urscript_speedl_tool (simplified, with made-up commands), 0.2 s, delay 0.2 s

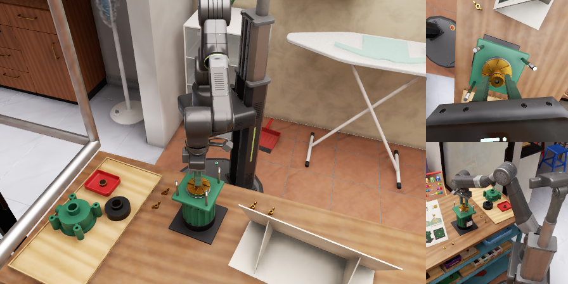R -33 817 731, 0 100 0, -1 0 -100, 32. Base. Camera 1037, 1 67 74, 100 -2 0

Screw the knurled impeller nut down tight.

speedl(in_tool([0.000, -0.002, -0.003, -0.02, 0.02, -1.92]), a=5)
rq_move(181)
set_base([0.000, 0.000, 0.00])
